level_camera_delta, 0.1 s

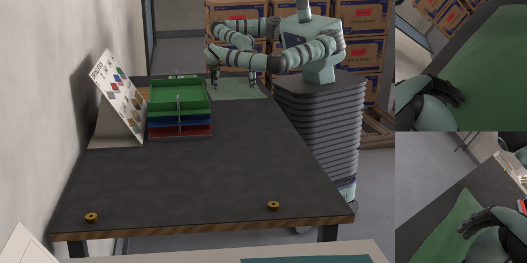R 241 602 1992, 1 100 -1, 7 -1 -100, 55, tips 12 6 105, 18 74 106, 3 74 105. L 65 603 1987, 0 100 0, 6 0 -100, 56, tips 13 -5 105, 18 -73 105, 3 -74 105. Base. Camera 1444, -1 39 92, 100 3 0

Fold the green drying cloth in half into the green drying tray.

R500506500500500500501t500500500i500500500m500500500 L499505499500500500501t500500500i500500500m500500500
